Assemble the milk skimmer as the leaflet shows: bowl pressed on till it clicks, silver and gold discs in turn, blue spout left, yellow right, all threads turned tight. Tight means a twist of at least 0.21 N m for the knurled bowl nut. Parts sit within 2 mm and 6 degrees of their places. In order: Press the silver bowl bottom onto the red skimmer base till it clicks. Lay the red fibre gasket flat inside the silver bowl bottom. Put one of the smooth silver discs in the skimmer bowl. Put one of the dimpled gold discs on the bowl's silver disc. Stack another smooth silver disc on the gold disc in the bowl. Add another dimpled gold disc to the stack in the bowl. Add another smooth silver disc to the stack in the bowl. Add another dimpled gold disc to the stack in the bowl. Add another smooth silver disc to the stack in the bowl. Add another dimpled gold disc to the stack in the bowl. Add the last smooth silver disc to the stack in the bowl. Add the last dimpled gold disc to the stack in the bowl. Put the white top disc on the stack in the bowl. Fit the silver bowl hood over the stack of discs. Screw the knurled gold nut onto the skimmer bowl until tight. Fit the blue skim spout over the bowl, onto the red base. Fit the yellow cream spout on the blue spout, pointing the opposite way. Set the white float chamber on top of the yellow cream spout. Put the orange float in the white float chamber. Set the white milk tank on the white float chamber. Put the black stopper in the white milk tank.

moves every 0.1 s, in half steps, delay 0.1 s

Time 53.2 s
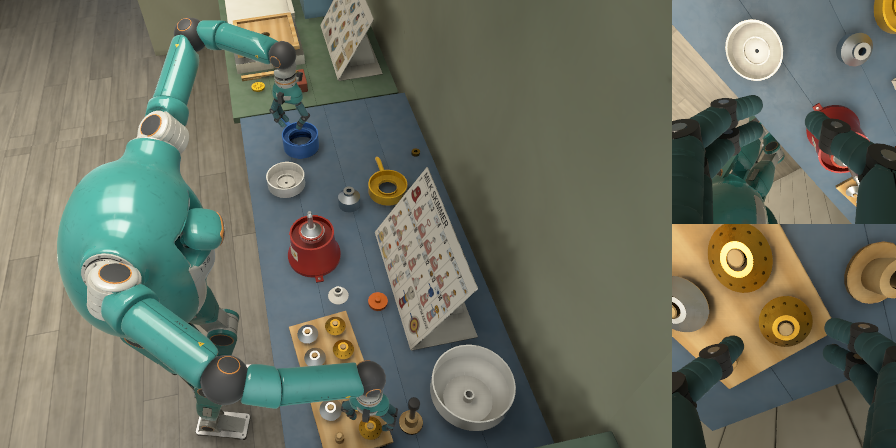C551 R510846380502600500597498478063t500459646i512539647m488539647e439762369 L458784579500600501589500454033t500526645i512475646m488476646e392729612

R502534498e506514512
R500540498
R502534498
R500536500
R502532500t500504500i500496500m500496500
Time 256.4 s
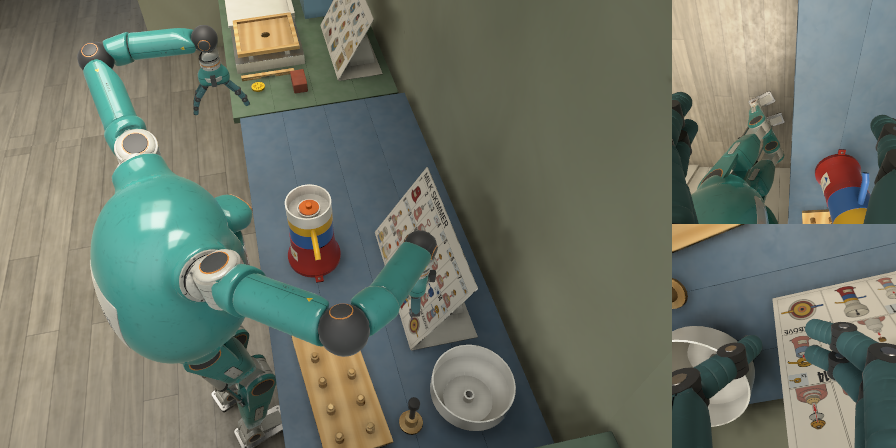C551 R541811437499600501496499600033t500474645i512525647m488524646e497733379 L403784602500600500599500516126t500578643i512422645m488422645e330730588

R582534410
R582534408
R580538410
R576538416
R568540426
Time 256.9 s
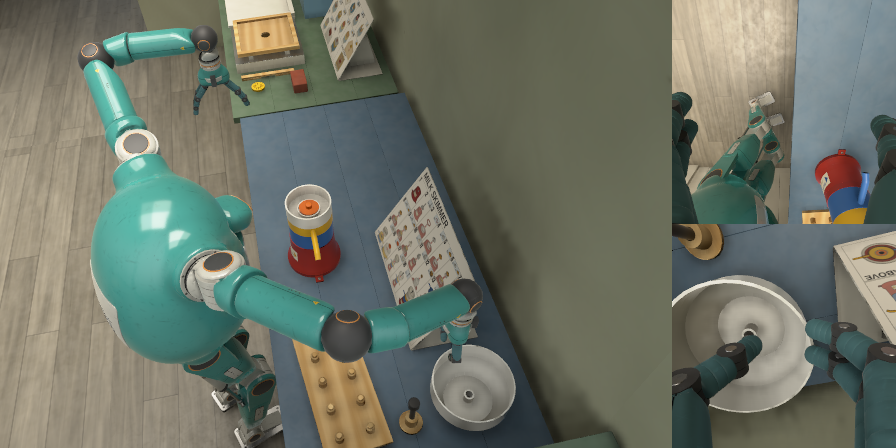C551 R562821412499600501496499600033t500474645i512525647m488524646e499738379 L403784602500600500599500516126t500578643i512422645m488422645e330731588

R550540446
R530536466
R514522486e508512514
Re502498508
hold
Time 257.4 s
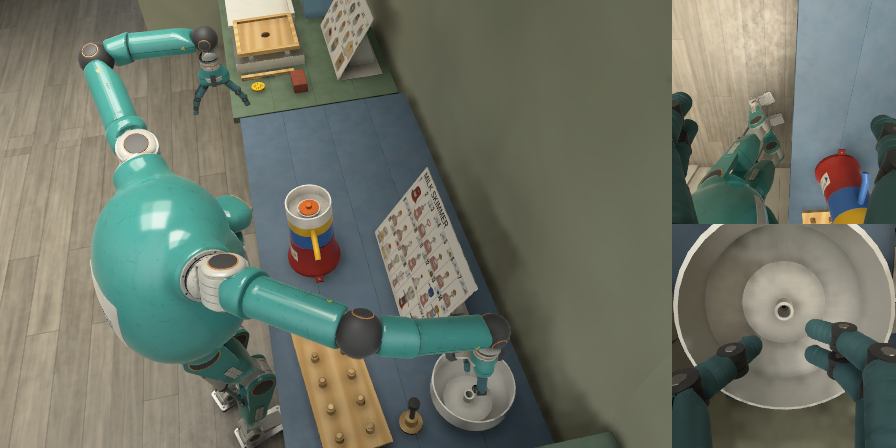C551 R574830399499600500496500600033t500474645i512525647m488524646e504746385 L403784602500600500599500516126t500578643i512422645m488422645e330730588

hold
hold
hold
R500522498
R500546498
